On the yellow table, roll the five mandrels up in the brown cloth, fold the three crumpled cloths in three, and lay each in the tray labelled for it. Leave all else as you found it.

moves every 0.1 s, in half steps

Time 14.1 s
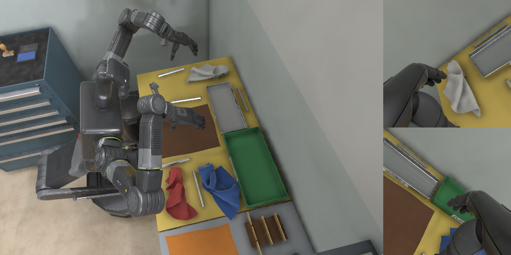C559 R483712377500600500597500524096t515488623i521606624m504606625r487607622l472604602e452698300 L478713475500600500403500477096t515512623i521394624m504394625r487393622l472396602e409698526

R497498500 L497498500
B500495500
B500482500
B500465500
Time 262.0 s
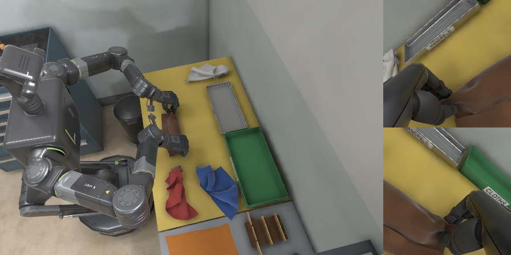C559 R472756373499600501597501523000t516534624i520551625m504548625r488547622l472549609e446682291 L461756424500600498403500477000t516465625i521449626m503450625r487453622l472451609e393721485

R499482499 L500482500
R499484499 L500482500
R497486500 L499486499
R497490500 L497488500
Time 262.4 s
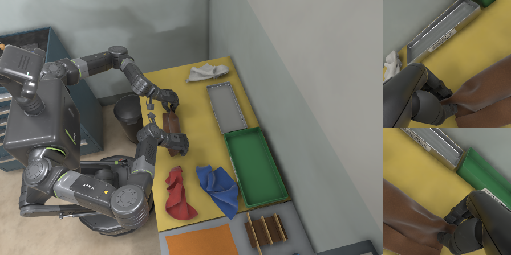C559 R472753373499600501597501523000t515534624i520550625m504548625r488547622l472549609e446681291 L461753425500600498403500477000t516465625i521449626m503450625r487453622l472451609e394720485

hold
hold
hold
hold
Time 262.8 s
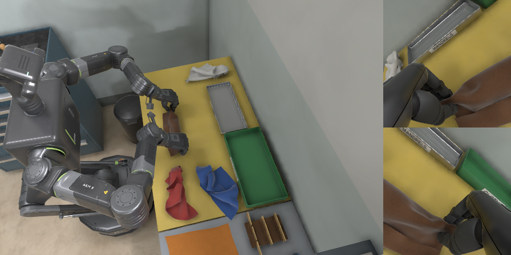C559 R472752373499600501597501523000t515534624i520550625m504548625r488547622l472549609e446680291 L461752425500600498403500477000t516465625i521449626m503450625r487453622l472451609e394720485

R499496499
hold
hold
hold
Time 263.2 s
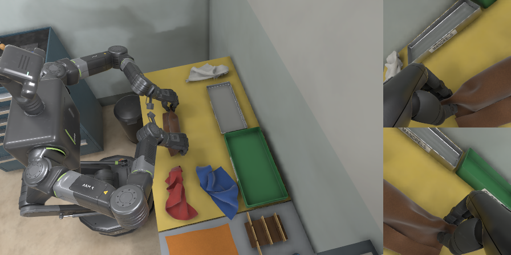C559 R472752373499600501597501523000t515534624i520550625m504548625r488547622l472549609e446680291 L461752425500600499403500477000t516465625i521449626m503450625r487453622l472451609e394720485

hold
hold
hold
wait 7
R499494501 L499492499
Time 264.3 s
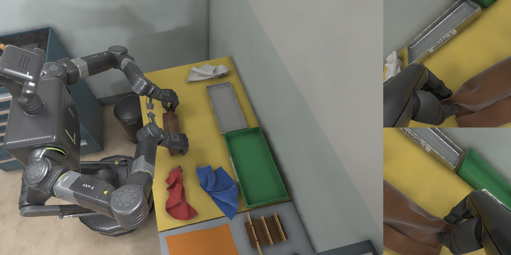C559 R472752373499600501597501523000t515534624i520550625m504548625r488547622l472549609e446680291 L461752425500600499403500477000t516465625i521449626m503450625r487453622l472451609e394720485

R499490501 L499488499
R497484500 L499484499
R499482499 L499482501
R499480499 L499480501
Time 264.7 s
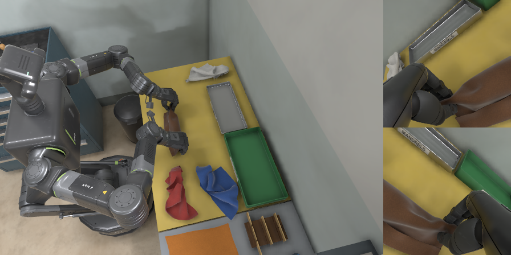C559 R472750373499600501597501523000t515534624i520550625m504548625r488547622l472549609e445679291 L461750424500600498403500477000t516465625i521449626m503450625r487453622l472451609e394719485

R499480499 L499478501
R499478499 L497478500
R497478500 L499478499
R497482500 L499482499
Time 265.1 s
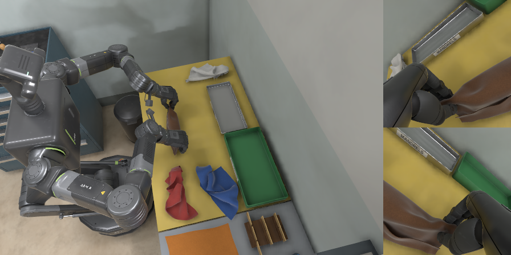C559 R472747373499600501597501523000t515534624i520550625m504548625r488547622l472549609e445677290 L461747425500600498403500477000t516465625i521449626m503450625r487453622l472451609e395718485

R497486500 L499486499
R499490499
hold
L499496501
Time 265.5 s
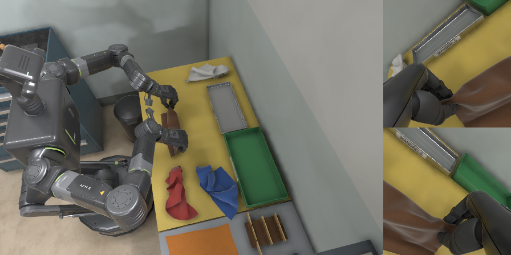C559 R472745373499600501597501523000t515534624i520550625m504548625r488547622l472549609e445677290 L461745424500600498403500477000t516465625i521449626m503450625r487453622l472451609e396717485

hold
hold
hold
hold
R500492500 L497492500
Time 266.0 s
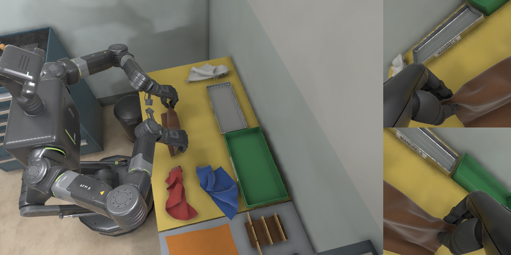C559 R472745373499600501597501523000t515534624i520550625m504548625r488547622l472549609e445677290 L461745425500600499403500477000t516465625i521449626m503450625r487453622l472451609e396717485

R500488500 L500486500
R501480501 L500480500
R501476501 L501476501
R503472500 L501474501
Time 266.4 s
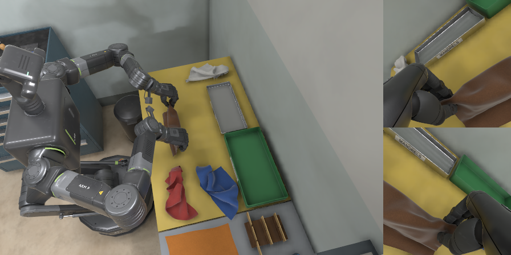C559 R473742374499600501597501523000t515534624i520550625m504548625r488547622l472549609e444675290 L461742425500600499403500477000t516465625i521449626m503450625r487453622l472451609e396716485

R503472500 L504472501
R506472500 L506472500
R508472503 L508470500
R511474503 L510474501
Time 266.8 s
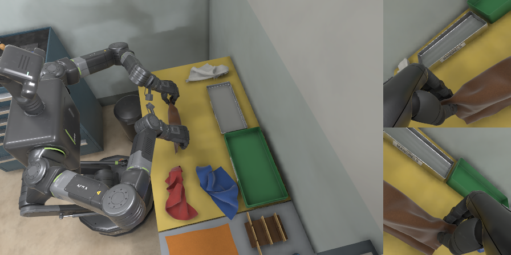C559 R474737374499600501597501523000t515534624i520550625m504548625r488547622l472549609e444673290 L463737425500600498403500477000t516465625i521449626m503450625r487453622l472451609e398713484

R511478503 L511478503
R514482503 L513482504
R516482504 L516482504
R518482504 L517484506
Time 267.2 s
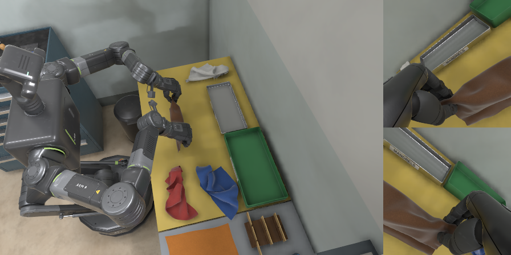C559 R477734375499600501597501523000t515534624i520550625m504548625r488547622l472549609e444672290 L466734426500600499403500477000t516465625i521449626m503450625r487453622l472451609e399712483

R518484504 L520484506e509486497
R521486504 L523484506e509486497
R523486506 L523484506e510486496
R525484506 L525486506
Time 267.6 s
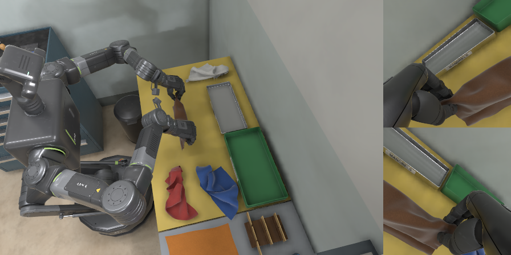C559 R482732376499600501597501523000t515534624i520550625m504548625r488547622l472549609e444671291 L470732427500600499403499477000t516465625i521449626m503450625r487453622l472451609e401709483

R525486506 L527486507
R528486506 L530486507
R530488507 L530488507
R532488507 L531490509
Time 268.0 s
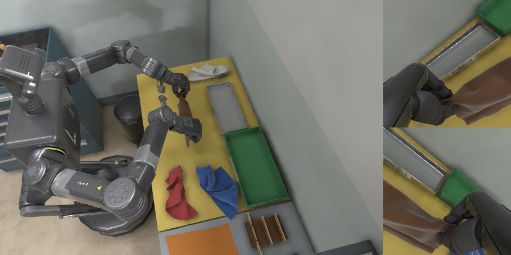C559 R487730377499600501597501523000t515534624i520550625m504548625r488547622l472549609e445671294 L476730428500600498403499477000t516465625i521449626m503450625r487453622l472451609e403708481

R534490509e504496516 L534490509
R537490509e505498520 L535490510
R537490509e505498520 L538490510
R540492509 L538490510
